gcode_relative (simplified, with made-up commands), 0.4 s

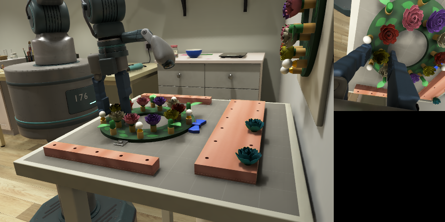R 525 -173 834, 9 2 -100, 96 27 9, 43. Camera 942 -617 1024, -52 80 -31, 84 53 -5

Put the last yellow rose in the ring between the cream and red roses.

G91 G1 X-0.4 Y0.3 Z9.0 A0.1 B0.1 C0.0 S43.5
